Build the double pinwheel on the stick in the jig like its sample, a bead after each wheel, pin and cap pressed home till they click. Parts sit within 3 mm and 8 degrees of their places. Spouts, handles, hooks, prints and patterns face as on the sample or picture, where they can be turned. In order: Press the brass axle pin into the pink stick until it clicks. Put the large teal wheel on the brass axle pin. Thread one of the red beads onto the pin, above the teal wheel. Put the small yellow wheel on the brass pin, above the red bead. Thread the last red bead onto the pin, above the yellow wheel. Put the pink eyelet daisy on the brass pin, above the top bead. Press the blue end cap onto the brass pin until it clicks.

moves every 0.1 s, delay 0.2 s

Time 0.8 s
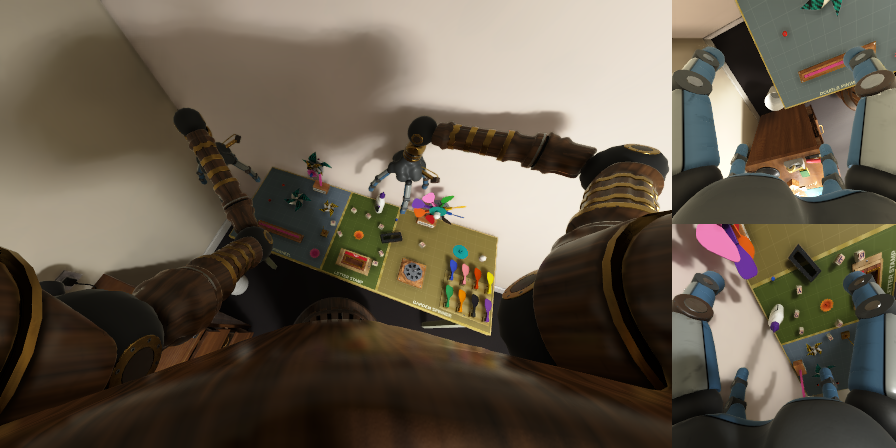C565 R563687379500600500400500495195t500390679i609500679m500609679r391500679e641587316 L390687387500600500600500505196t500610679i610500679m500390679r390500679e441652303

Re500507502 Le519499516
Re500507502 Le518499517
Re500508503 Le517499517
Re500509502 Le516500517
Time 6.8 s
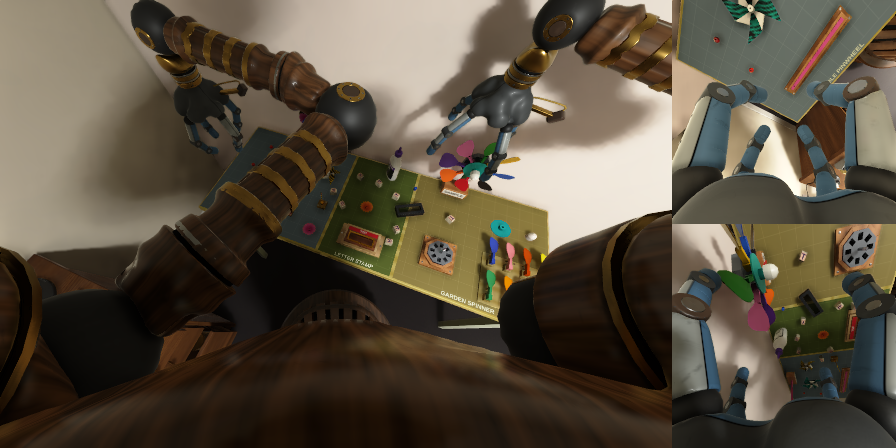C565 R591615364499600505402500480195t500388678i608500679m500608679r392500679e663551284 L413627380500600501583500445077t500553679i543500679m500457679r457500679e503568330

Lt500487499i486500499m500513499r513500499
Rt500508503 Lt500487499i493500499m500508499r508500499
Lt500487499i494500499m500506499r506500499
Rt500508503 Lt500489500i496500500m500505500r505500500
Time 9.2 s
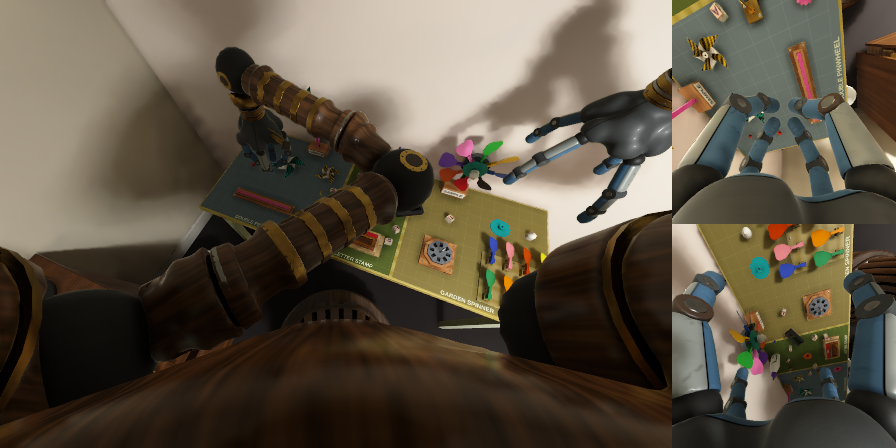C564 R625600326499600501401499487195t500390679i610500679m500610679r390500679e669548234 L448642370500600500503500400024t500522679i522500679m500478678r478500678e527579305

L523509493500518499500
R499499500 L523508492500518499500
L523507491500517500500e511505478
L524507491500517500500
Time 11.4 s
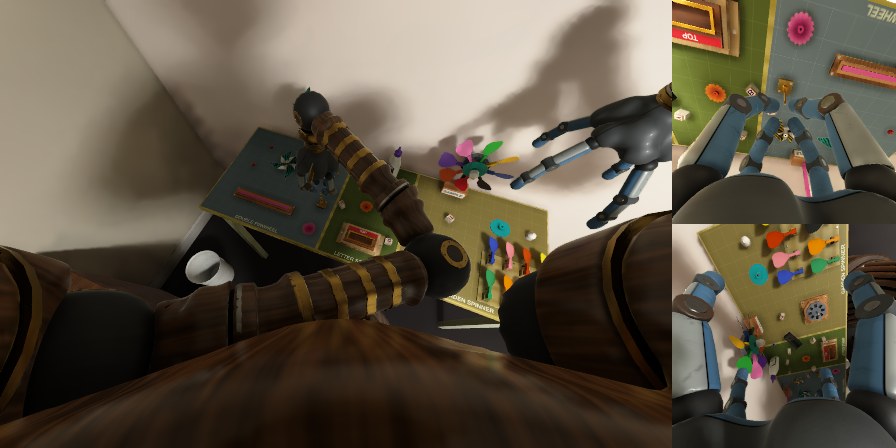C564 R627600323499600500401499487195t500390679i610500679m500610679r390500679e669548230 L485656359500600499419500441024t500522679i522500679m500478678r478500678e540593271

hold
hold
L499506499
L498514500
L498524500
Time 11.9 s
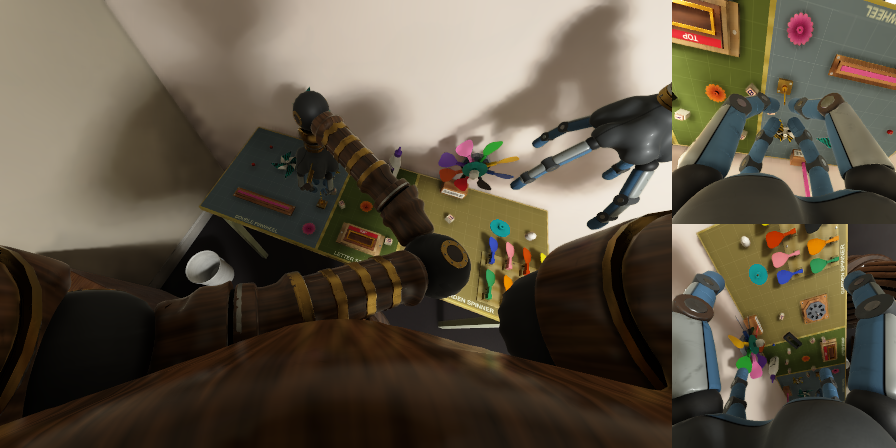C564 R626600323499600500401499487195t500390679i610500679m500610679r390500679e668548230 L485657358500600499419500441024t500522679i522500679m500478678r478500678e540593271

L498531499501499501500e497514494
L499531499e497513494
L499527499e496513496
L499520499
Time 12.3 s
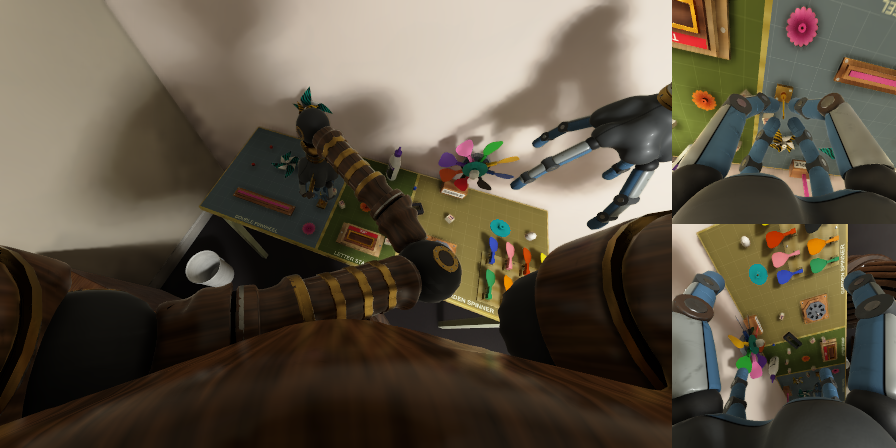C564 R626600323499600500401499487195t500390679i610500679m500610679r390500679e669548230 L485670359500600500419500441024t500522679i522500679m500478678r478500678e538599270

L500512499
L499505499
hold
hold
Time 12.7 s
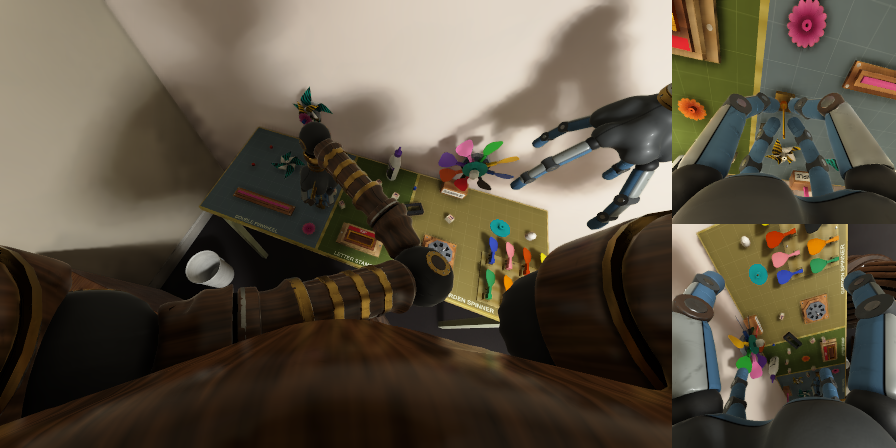C564 R626600323499600500401499487195t500390679i610500679m500610679r390500679e669548230 L485676359499600500419500441024t500522679i522500679m500478678r478500678e537603269

Lt500497500i498500500m500502500r502500500
Lt500495500i496500500m500504500r504500500
Lt500495500i495500500
Lt500495500i495500500m500504500r504500500
Lt500495500i495500500m500504500r504500500
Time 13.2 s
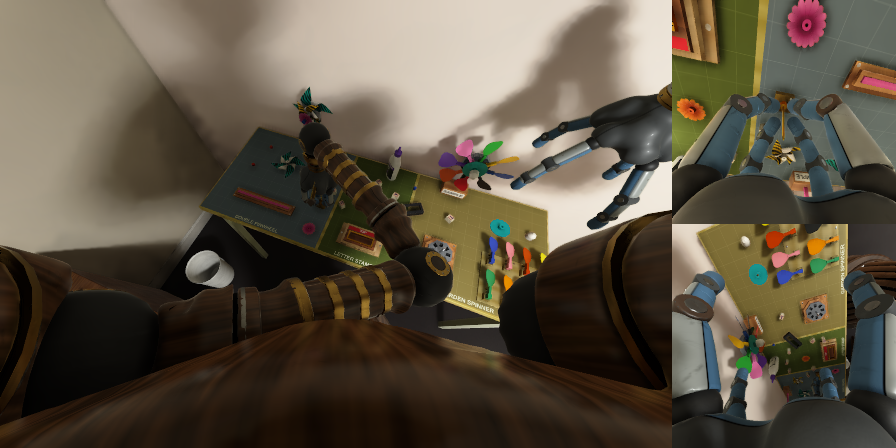C564 R626600323499600500401499487195t500390679i610500679m500610679r390500679e669548230 L485676359499600500419500441019t500519679i520500679m500481679r481500679e537603269

Lt500495500i495500500m500505500r504500500
Lt500494500i495500500m500505500r505500500
Lt500494500i494500500m500505500r505500500
Lt500494500i494500500m500505500r505500500
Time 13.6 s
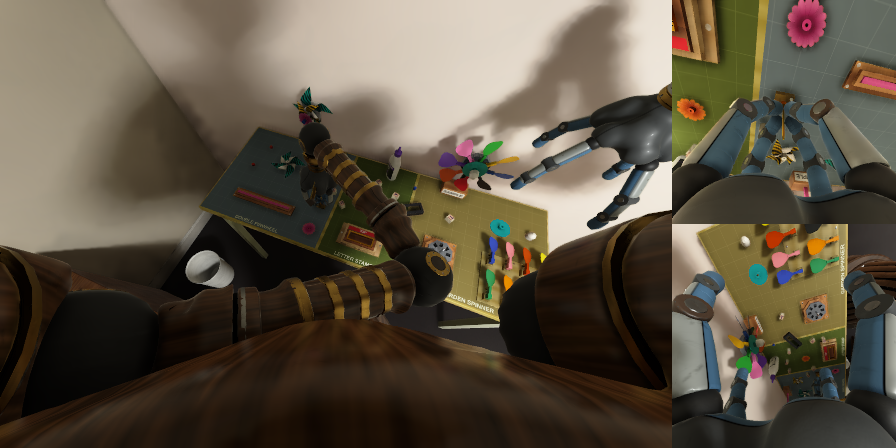C564 R626600323499600500401499487195t500390679i610500679m500610679r390500679e669548230 L485676359499600500419500441009t500513679i515500679m500485679r485500679e537603269

Lt500495499i493500499m500506500r506500500
Lm500507499r507500499
Lt500494497i493500496m500506496r507501496
Lt500490495i490500494m500511493r511501493
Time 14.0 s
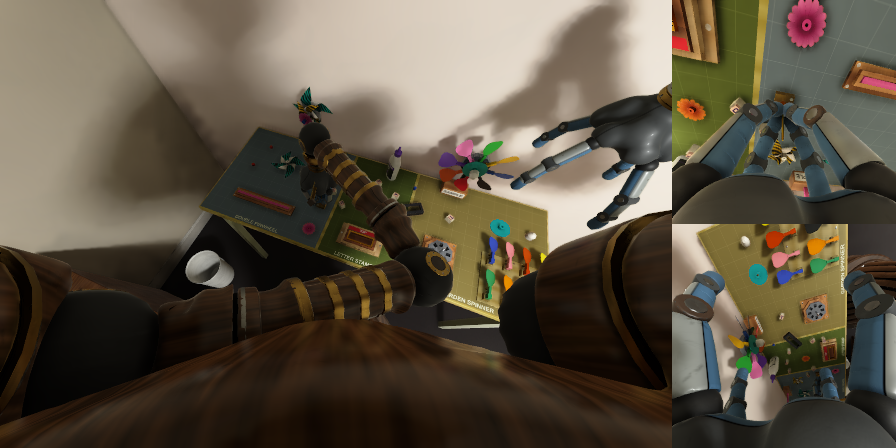C564 R626600323499600500401499487195t500390679i610500679m500610679r390500679e669548230 L485676359499600500419500441001t500509681i510500680m500488681r487499681e537603269

Lt500489493i488500492m500513491r513501491
Lt500492495i491500494m500510494r508500495
L499498499t500493496
L499494499
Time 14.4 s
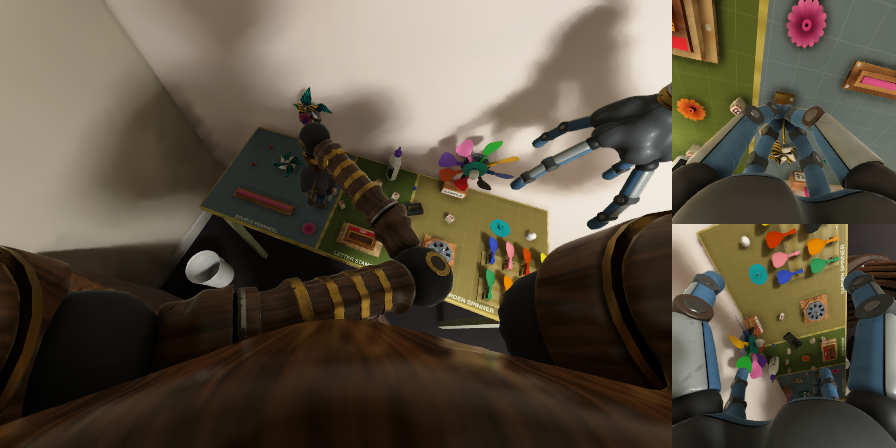C564 R626600323499600500401499487195t500390679i610500679m500610679r390500679e669548230 L485676359499600500419500441000t500507680i508500679m500490680r490500679e537603269

L499489499
L497484499
L492480500500501500500
L481479505500503500500e498491517
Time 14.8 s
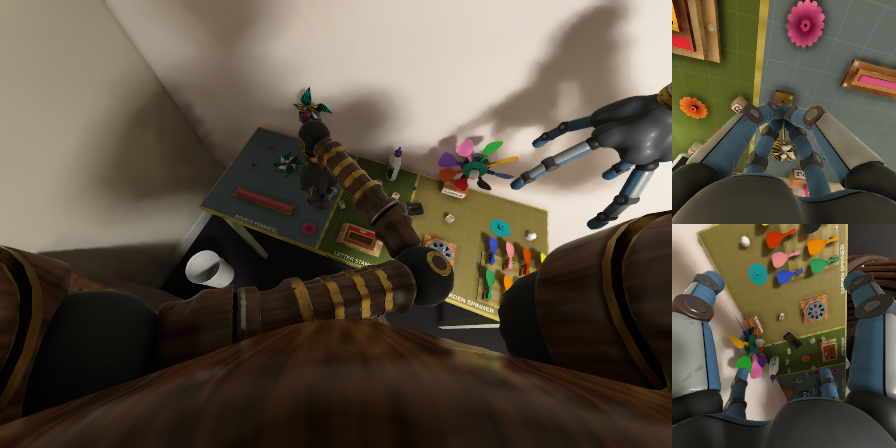C564 R626600323499600500401499487195t500390679i610500679m500610679r390500679e669548230 L485674359499600500419500441000t500507680i508500679m500490679r490499679e538602269

L470481510500504499500
L461490515500506499500i492500496m501511494r507500496
L456497519500508500500t500492495i490499495m501512493r508500495
L455500520500508500500t500491495i489499494m501513492r510499495e479506538
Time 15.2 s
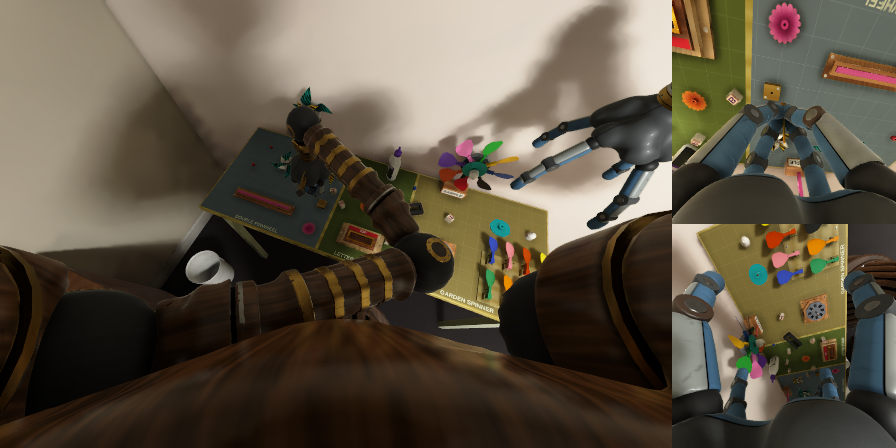C564 R626600323499600500401499487195t500390679i610500679m500610679r390500679e668548230 L477665361500600500417500444000t500507680i508500679m500490679r490499679e536599276

L455500520500508500500t500490494i488500493m501514491r511499494e478504538
L455500519501508501500m501514492e475506536
L454499519501508501500i488500493e474506534
L454498520501508500500e471504535
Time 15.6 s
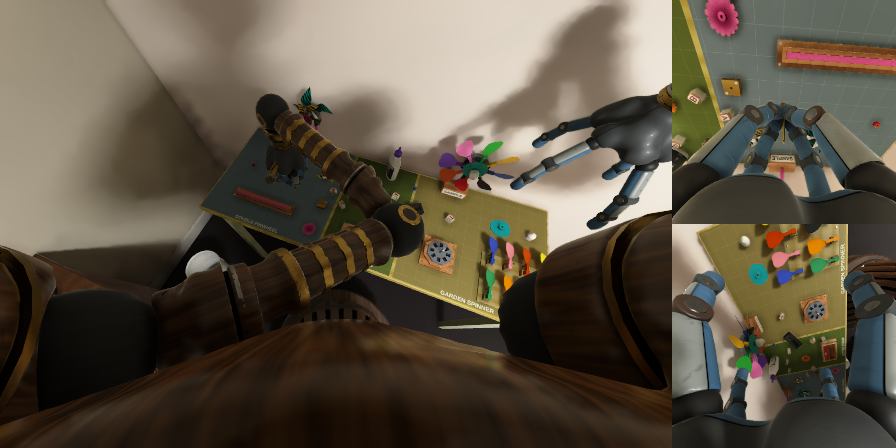C564 R626600323499600500401499487195t500390679i610500679m500610679r390500679e669548230 L458665370500600500411500455000t500507679i508499679m501490679r490499679e527601294

L455498520501508500500e470503534
L455497520501508500500e469502532
L456497520501508501500e468501530
L460498518501508501500e471500526
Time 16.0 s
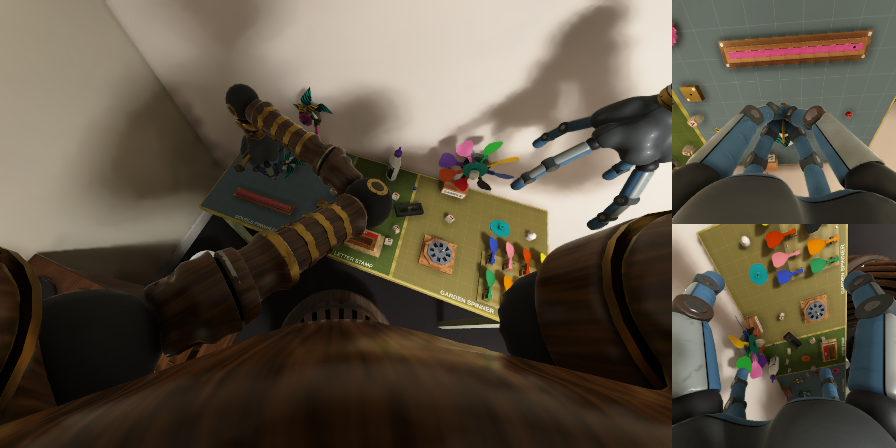C564 R627600323499600500401499487195t500390679i610500679m500610679r390500679e669548229 L435664380500600500405500468000t500506679i508499679m501489679r490499679e510603314

L466499514501507500500
L478502509501504500500
L489506504501503500500
L496505500t500492496i490499494m500512493r508500495
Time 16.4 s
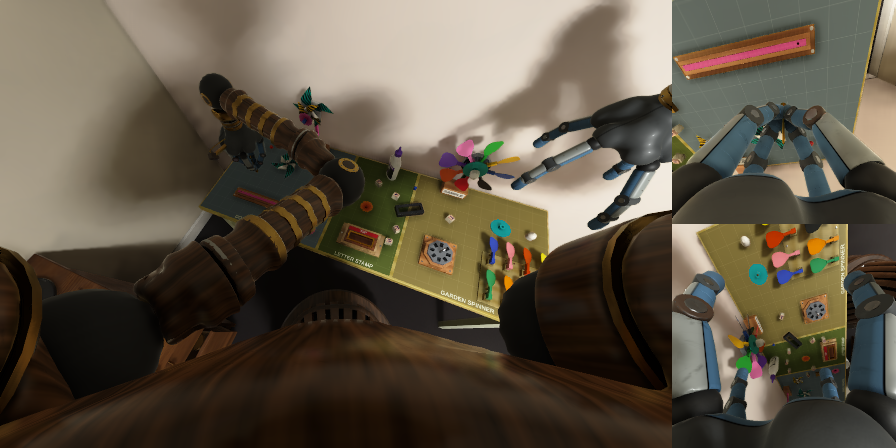C564 R627599323499600500401499487195t500390679i610500679m500610679r390500679e669548229 L420664387500600500402500478000t500506679i508499679m501489679r490499679e500603322

L498501499501500501500t500493496i492499495m500511494r506500496
hold
Lm501512493
hold
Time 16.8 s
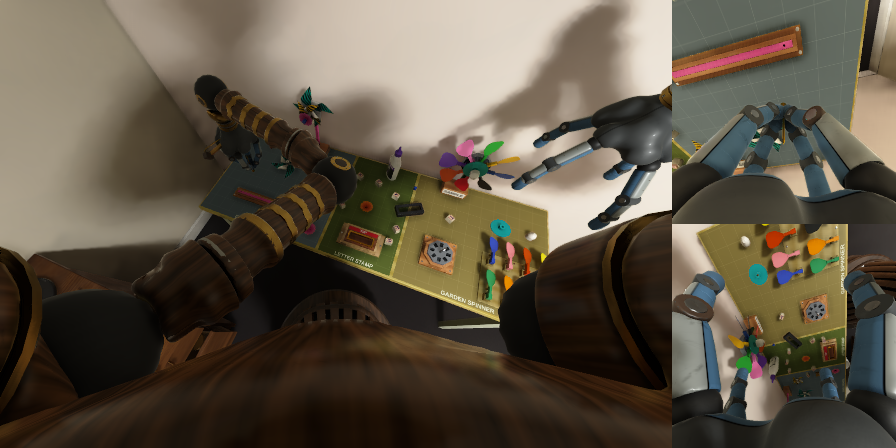C564 R627599323499600500401499487195t500390679i610500679m500610679r390500679e669548229 L417666389499600501402500481000t500507679i508499679m500489679r490499679e497604323

hold
L496500493
L491500486
L483501476501500499500
L477502468e497506498
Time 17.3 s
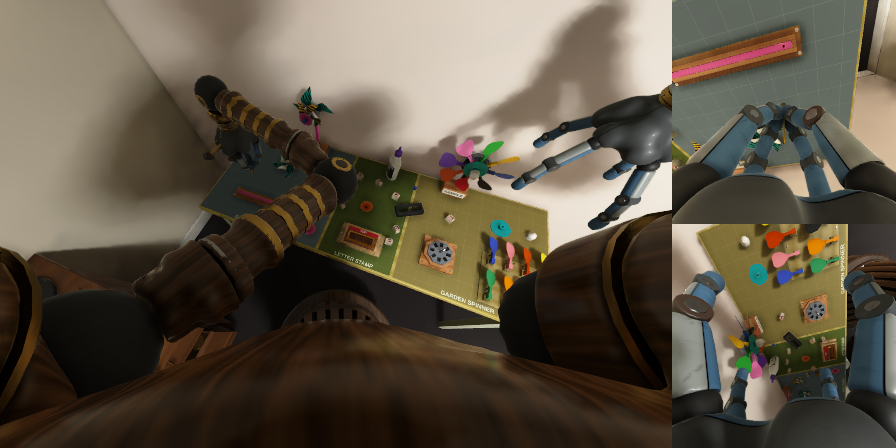C564 R627599323499600500401499487195t500390679i610500679m500610679r390500679e669548229 L416666387499600501402499481000t500507679i508499679m501489679r490499679e497606323

L476503466501500499500e495507499
L479505470e495508499
L486509481e495509498
L494510491e497507498
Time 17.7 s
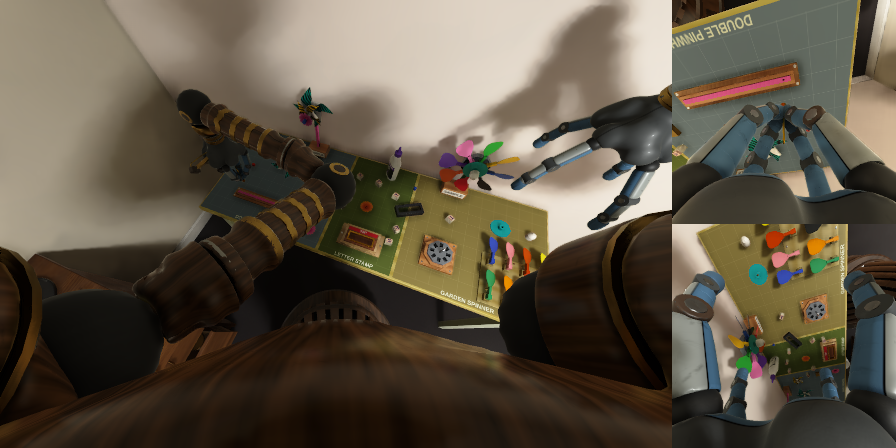C564 R627600323499600500401499487195t500390679i610500679m500610679r390500679e669548229 L408667376501600503402501481000t500507679i508499679m501489679r490499679e496608322

L498507497
hold
L499500499r506499497
hold
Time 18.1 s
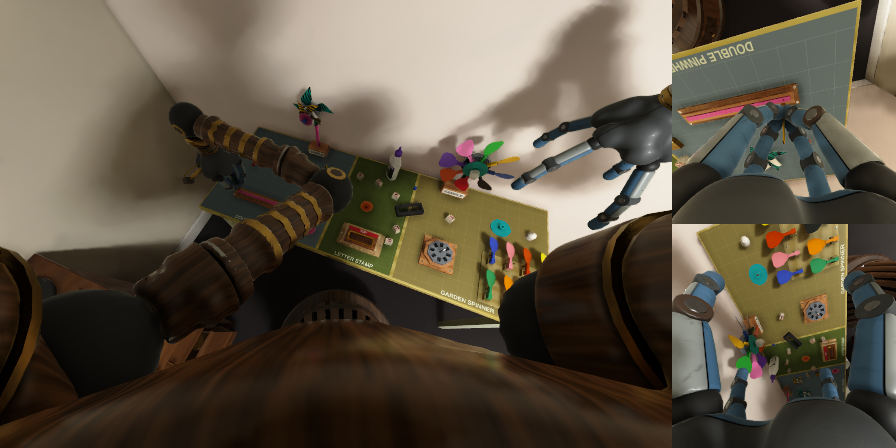C564 R627599323499600500401499487195t500390679i610500679m500610679r390500679e669548229 L404670370501600502402501481000t500507679i508499679m501489679r490499679e495611321

hold
hold
L499503499
L499507499
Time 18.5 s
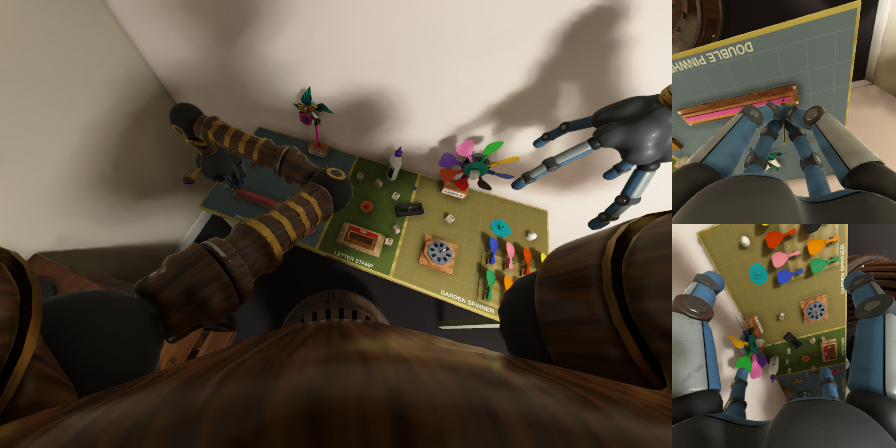C564 R627599323499600500401499487195t500390679i610500679m500610679r390500679e669548229 L404671370500600502402501481000t500507679i508499679m501489679r489499679e495611321

L499507499
L500504499
L500503499
L499503499
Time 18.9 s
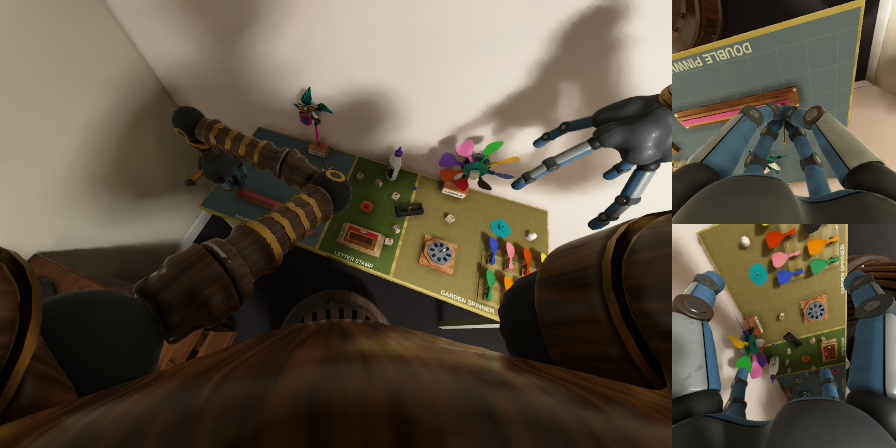C564 R627599323499600500401499487195t500390679i610500679m500610679r390500679e669548229 L404673370501600502402501481000t500507679i508499679m501489679r489499679e495613320

hold
hold
hold
L499503499
L500507499t501493496i492498496m500513493r506500497
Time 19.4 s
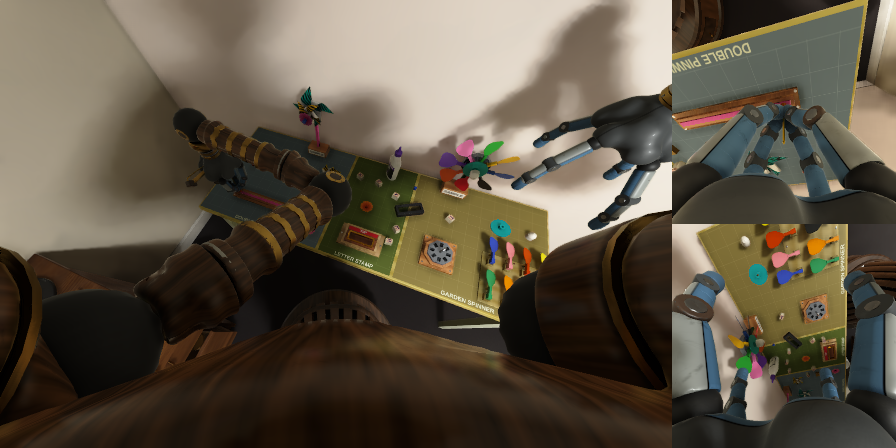C564 R627599323499600500401499487195t500390679i610500679m500610679r390500679e669548229 L404674370500600502402501481000t500507679i508499679m501489679r489499679e495613320

L500509499
L499510499
L499514499t501491495i491499495m501514492r508500496
L499517499i489502493m500513493r512501493e500503498
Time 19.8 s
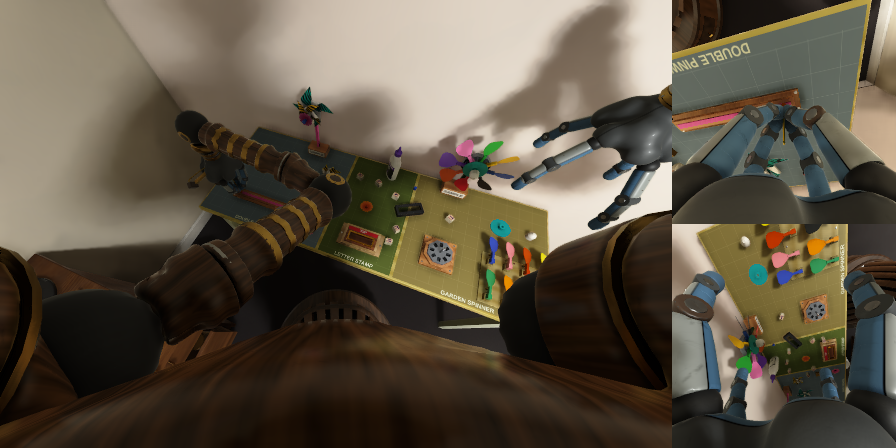C564 R627600323499600500401499487195t500390679i610500679m500610679r390500679e669548230 L404676371500600503402501481000t500507679i507498679m500490679r490499679e494614320

L499518499t500491495i488502493m499513492r513501493
L499517500
hold
hold
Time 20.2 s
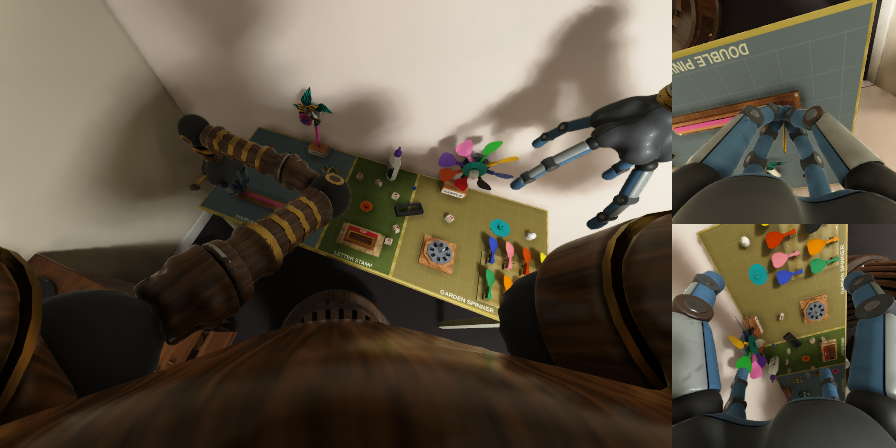C564 R626600323499600500401499487195t500390679i610500679m500610679r390500679e668548231 L404679371501600503402501481000t500506679i506500677m503491677r490501679e494615320

Lm497511495
hold
hold
L498511499
L498507499
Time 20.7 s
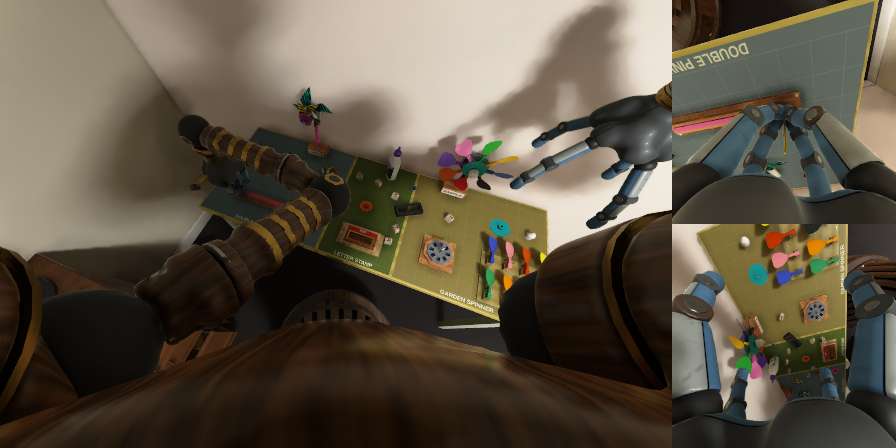C564 R626600324499600500401499487195t500390679i610500679m500610679r390500679e668548231 L404679371501600503402501481000t500507679i506501678m503492677r490502679e494615321

L499503500
L499500499
L499499499
L499497499
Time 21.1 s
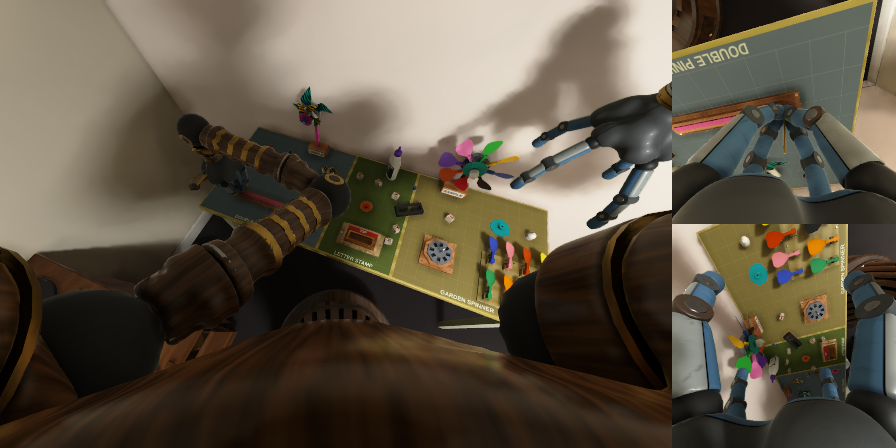C564 R626600323499600500401499487195t500390679i610500679m500610679r390500679e669548230 L404678371501600503402501481000t500506679i506500678m503491678r490501679e494615320

hold
Lt500492495i491501494m497510494r511499493
Lt500493497i493501496m497509496r510499495
hold
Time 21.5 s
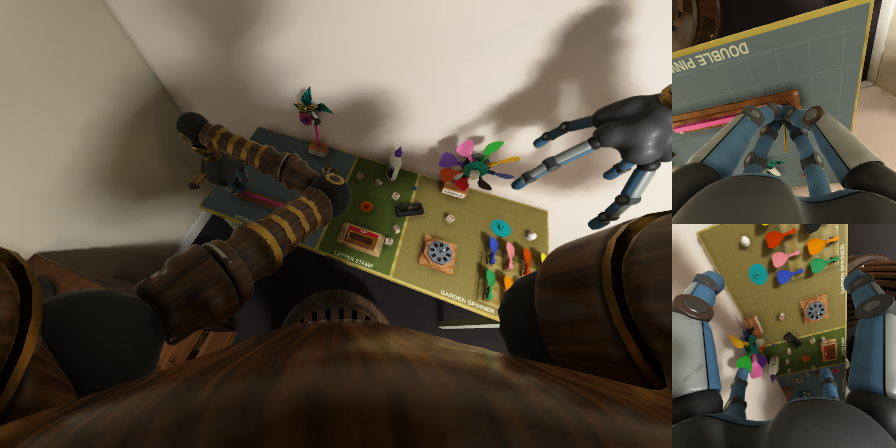C564 R627599323499600500401499487195t500390679i610500679m500610679r390500679e669548229 L404677370501600502402501481000t500506679i506499678m503491679r489501679e494614320

Lt500493496m497509495
Lr510499494
hold
hold
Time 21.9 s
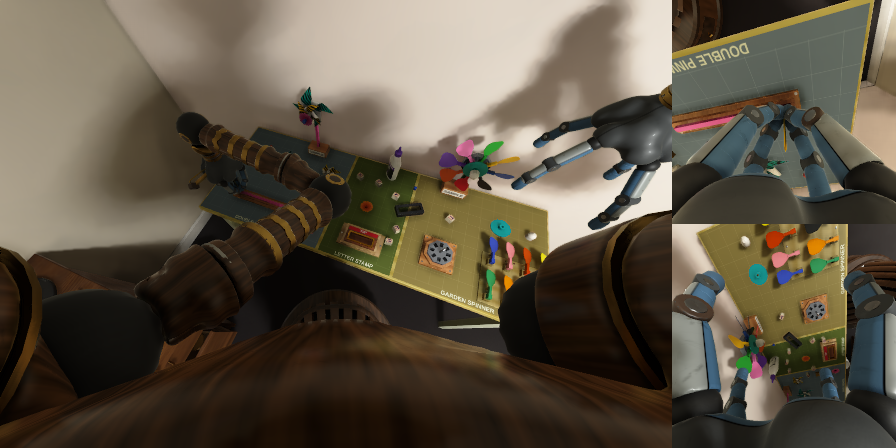C564 R627599323499600500401499487195t500390679i610500679m500610679r390500679e669548229 L404677370500600502402501481000t500507680i507500678m503491679r489501680e495615319

hold
L499502499
L499504499t500495497i494500497m498506497r508500496
Lt500498499i498500499m499502499r503500499
Lt500501500i501500500m500499500r499500500
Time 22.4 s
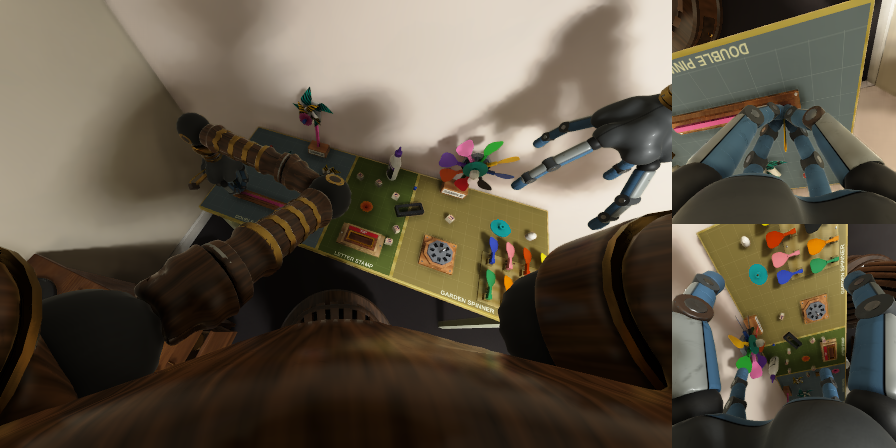C564 R627599323499600500401499487195t500390679i610500679m500610679r390500679e669548229 L404678370500600502402501481000t500506679i507500678m503491679r489501679e494615319

Lt500502500i502500500m500499500r499500500
Lt500502500i502500500m500498500r498500500
Lt500503500i503500500m499498500r497500500
Lt500507500i507501500m498493500r494499500
Lt500513501i511500500m498490499r490499499
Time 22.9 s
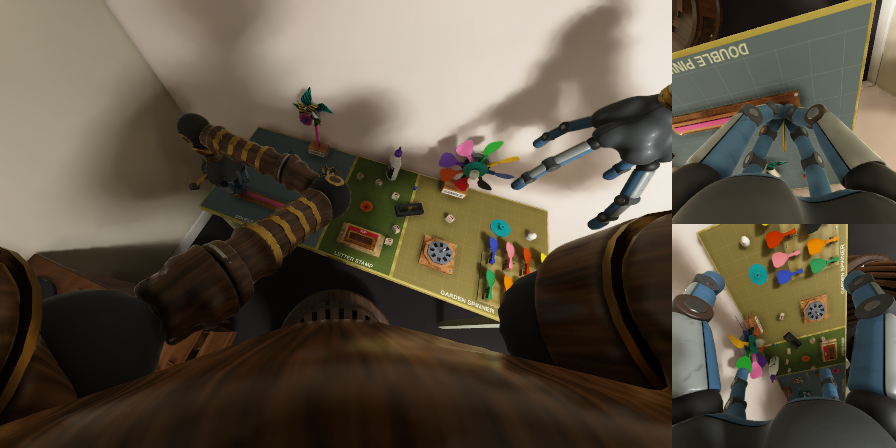C564 R627600323499600500401499487195t500390679i610500679m500610679r390500679e669548229 L404678370500600502402501481000t500509679i509500678m503489679r488501680e494615319

Lt500511499i511500500m498489499r490499499
Lm498494500r494499500
Lm499498501r498500501
hold
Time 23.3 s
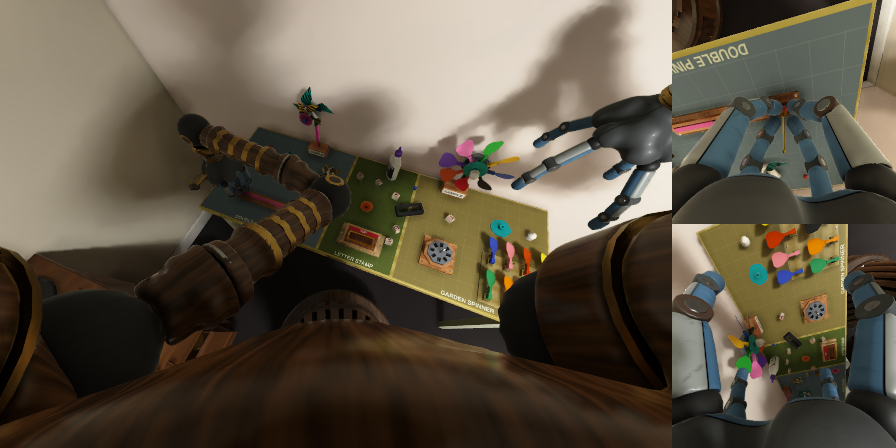C564 R627599323499600500401499487195t500390679i610500679m500610679r390500679e669548229 L404678370500600502402501481022t500521680i519500678m501479678r479500678e494615319

Lr501500500
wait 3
L499493499
L499486499
L499475499e502487507
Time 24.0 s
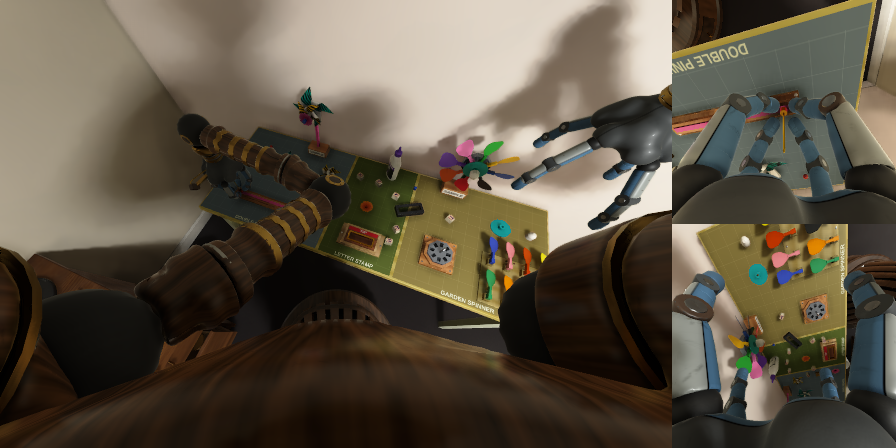C564 R627600323499600500401499487195t500390679i610500679m500610679r390500679e669548229 L404678370500600502402501481026t500523679i523500678m500477679r477500679e494615319

L499466499m500501499e503482509
L500461500t500499500m500501500e502482509
L502462502e501482509
L511470511500499499500e506482506
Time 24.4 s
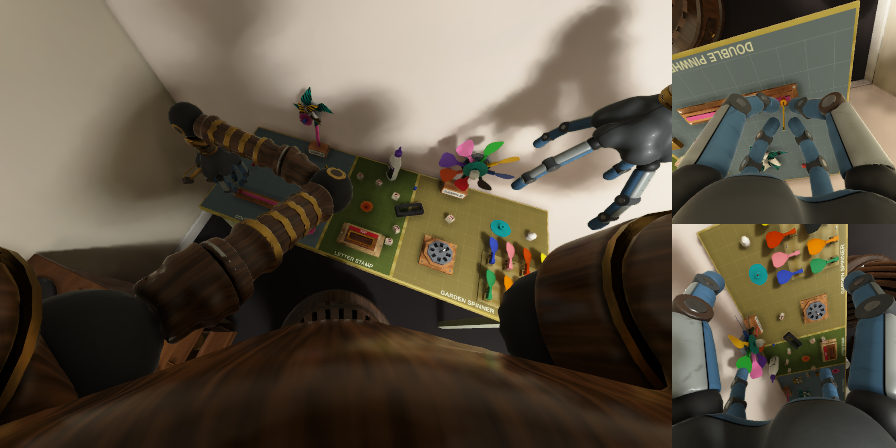C564 R627600323499600500401499487195t500390679i610500679m500610679r390500679e669548229 L404666370500600503402501481026t500523679i523500678m500478679r477500679e495608323

L523481520500498498500e514473504
L532492527500498498500e520468501
L536500529501498498500e518477497
L537504530501498498500e514489494
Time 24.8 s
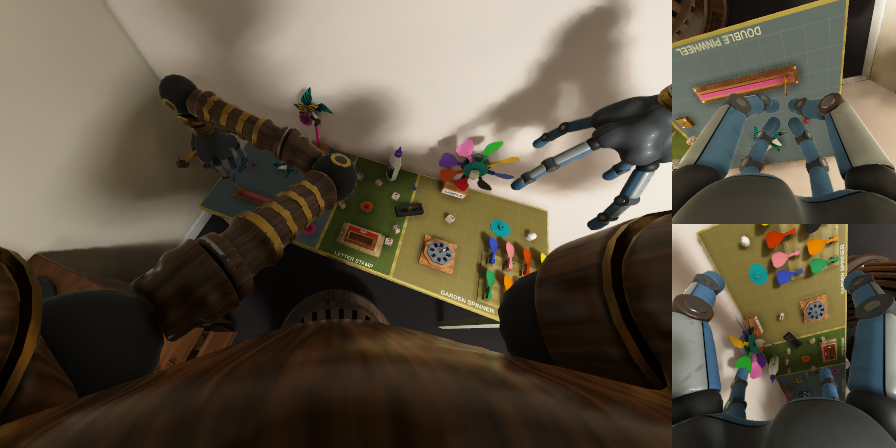C564 R627600323499600500401499487195t500390679i610500679m500610679r390500679e669548229 L412655377502600503402503479025t500522679i523500678m500478679r477500679e501597325

L536505531501497498500e510493495
L535508532501497498500e507494497
L533512532501497498500e504496498
L530519530502497498500e501500499
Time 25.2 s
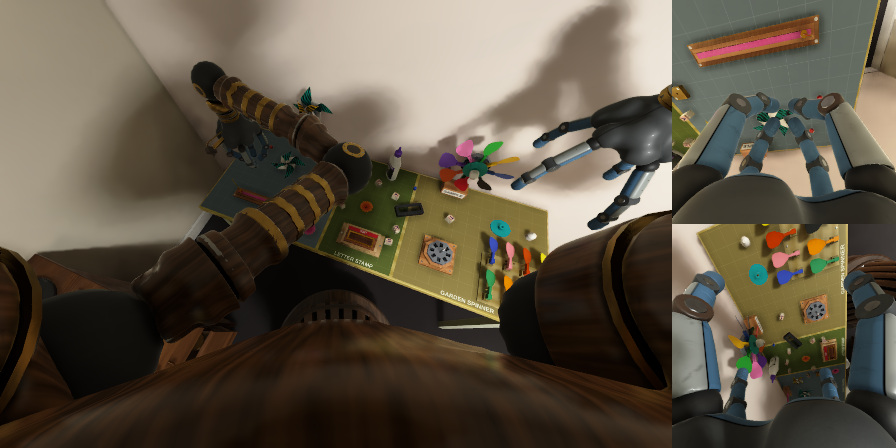C564 R627600323499600500401499487195t500390679i610500679m500610679r390500679e669548229 L426656389504600503403505475025t500522679i523500678m500478679r477500679e504593323

L527525528502497498500
L523528524502497497500
L519526521e492514501
L513519514501499499500
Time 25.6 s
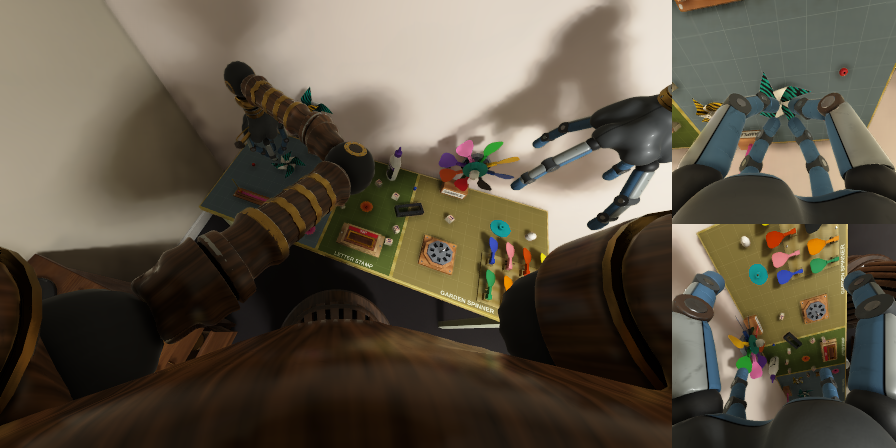C564 R627600323499600500401499487195t500390679i610500679m500610679r390500679e669548229 L442666405507600504405508471025t500522679i523500678m500478679r477500679e504594323

L508512508501499499500
L503505503
L499501500
hold
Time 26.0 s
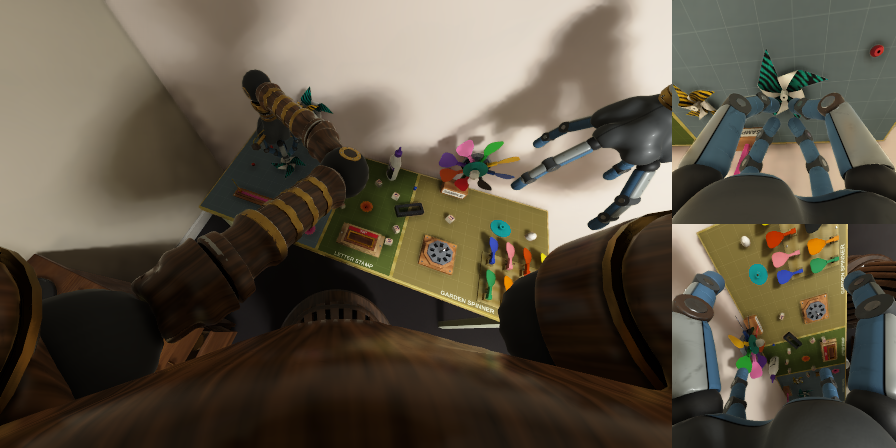C564 R627600323499600500401499487195t500390679i610500679m500610679r390500679e669548229 L448674411508600505405509469025t500522679i523500678m500478679r477500679e503597323

hold
hold
L498505496500501500500
L496511493500502500500
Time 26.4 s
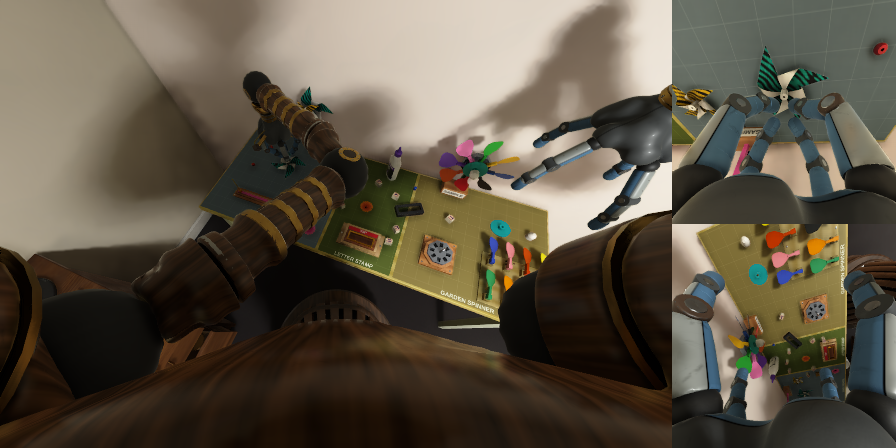C564 R627600323499600500401499487195t500390679i610500679m500610679r390500679e669548229 L448674411509599506405510469025t500522679i523500678m500478679r477500679e502597323

L496517493501502500500
L498520495501502500500
L499517497
L499511499
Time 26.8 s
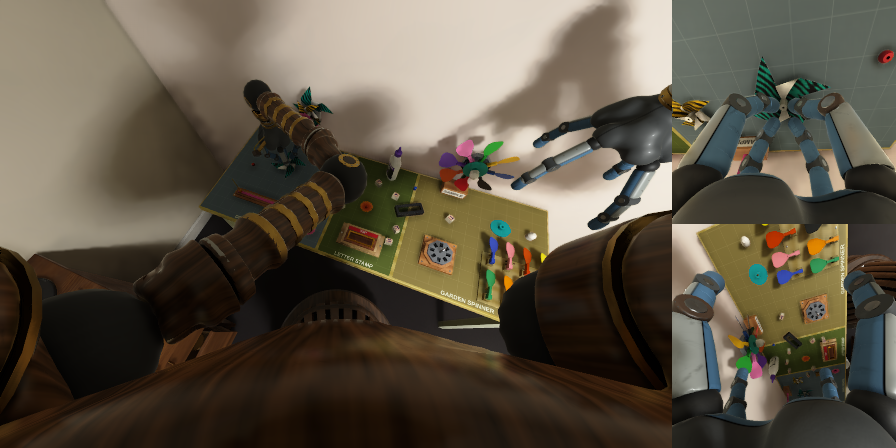C564 R627600323499600500401499487195t500390679i610500679m500610679r390500679e669548229 L447680409508599506405510471025t500522679i523500678m500478679r477500679e502600322

L500504500
L500500499
Lt500498501i498500501m500503500r503500500
Lt500496501i496500501m500505500r506500500
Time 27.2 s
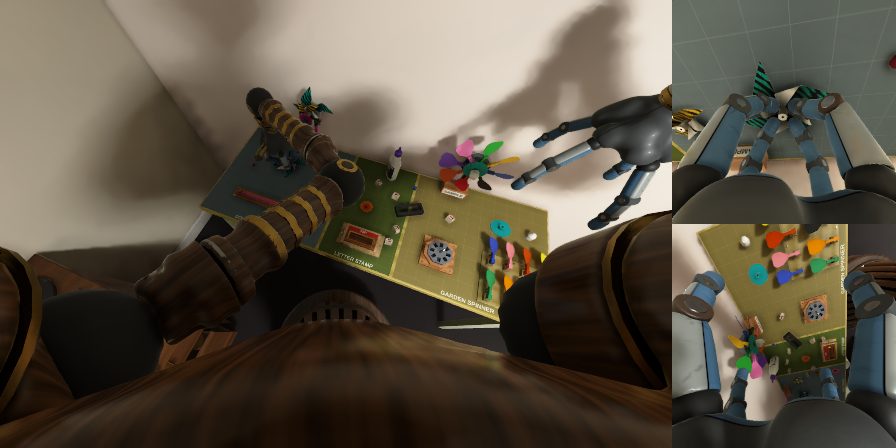C564 R627600323499600500401499487195t500390679i610500679m500610679r390500679e669548229 L447684409508599506405510472025t500522679i523500678m500478679r477500679e501604321

Lt500495500i495500500m500506500
Lt500494499i493500499m500506499r507500499
Lt500494499i493500499m500506499r507500499
Lt500494499i493500499m500503499r507500499
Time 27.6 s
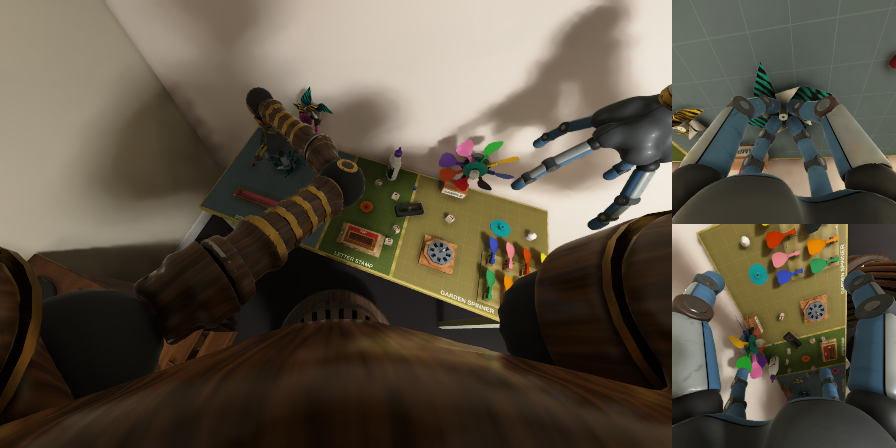C564 R627600323499600500401499487195t500390679i610500679m500610679r390500679e669548229 L447684409508599506405510472016t500518679i520500680m500483679r481500680e501604321

Lt500494499i493501499m500500499r507501499
Lt500493499i494501499m500500499r501501499
Lt500497499i498501499m500502499r504501498
Lt500496497i493501496m500508497r509501495
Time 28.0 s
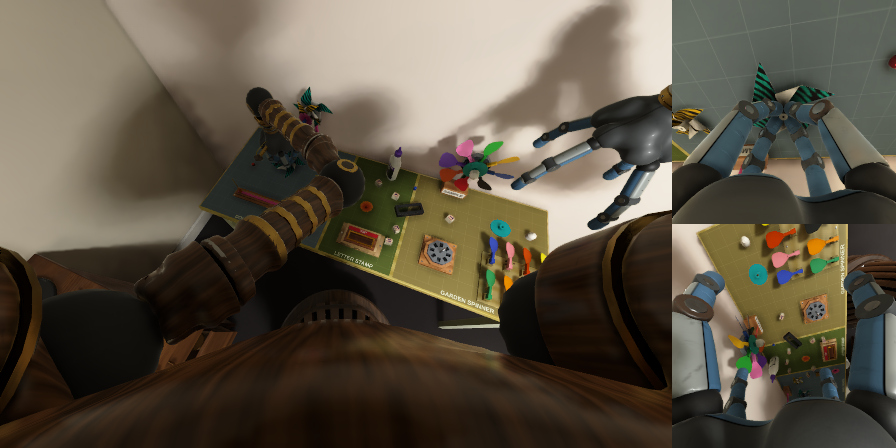C564 R627600323499600500401499487195t500390679i610500679m500610679r390500679e669548229 L447684409508599506405510472011t500514680i514499680m500484679r485499681e501604321

Lt500493495i489502493m500512494r514501493
Lt500491495i486502492m500514493r516501492
hold
hold
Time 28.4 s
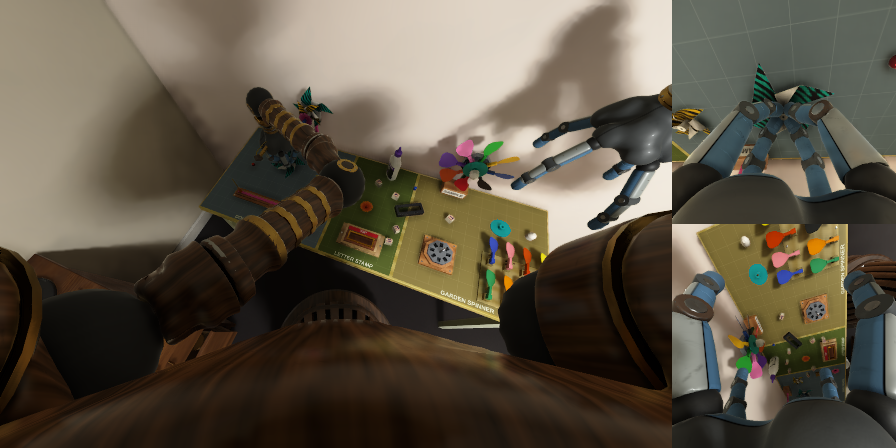C564 R627600323499600500401499487195t500390679i610500679m500610679r390500679e669548229 L447684409508599506405510472008t500512679i513499679m500485679r486499680e501604321

L499495498t500490494i485501491m500515491r517500490e500495503
L497489497i484501491
L492481495
L486474491
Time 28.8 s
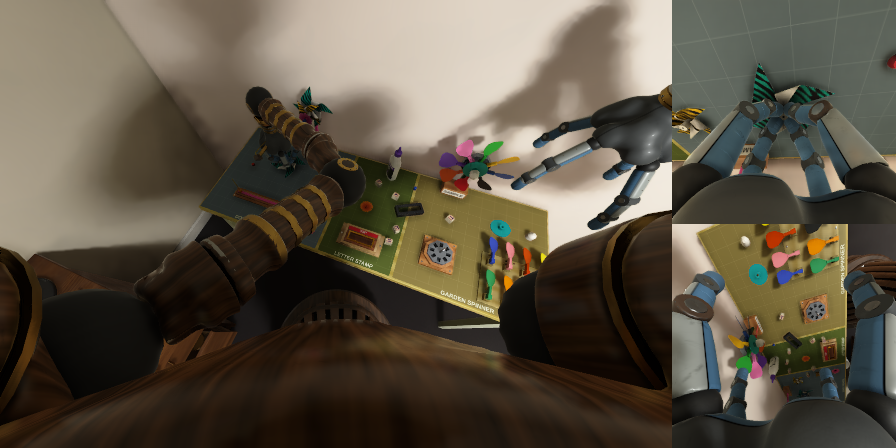C564 R627600323499600500401499487195t500390679i610500679m500610679r390500679e669548229 L446682408509599506405510472007t500512679i513499679m500486679r487499680e502602321

L481466487e501486506
L477460484e500483508
L476459483e498485508
L477464483499499500500e497487508
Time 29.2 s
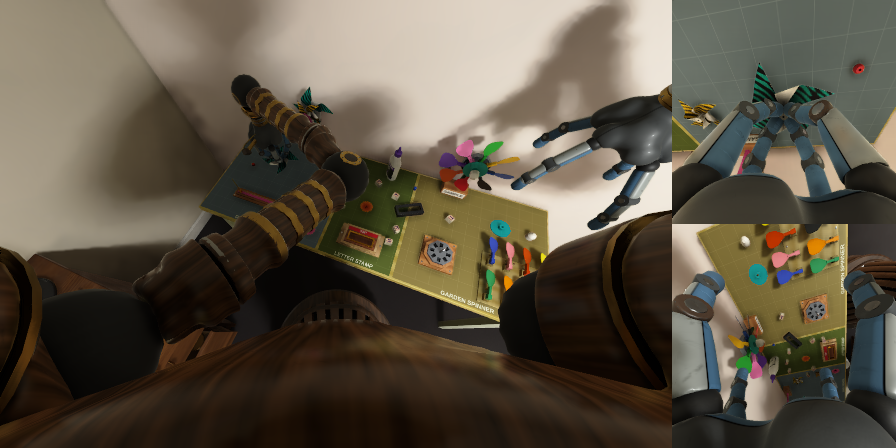C564 R627600323499600500401499487195t500390679i610500679m500610679r390500679e669548229 L439667403509599507405510472007t500512679i513499679m500486679r487499680e503597323

L480472485499494500500
L482481486499488500500
L483488486499484500500
L484491486499483500500
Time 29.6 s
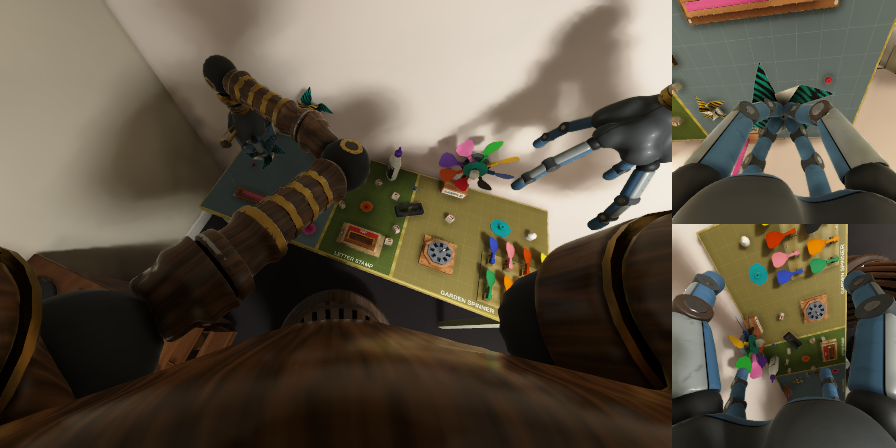C564 R627600323499600500401499487195t500390679i610500679m500610679r390500679e669548229 L430655397508599507408510463007t500512679i513499679m500486679r487499680e503592325

L484492486499482501500e501492502
L484494486499482501500
L486496485499482500500
L486497485499482500500
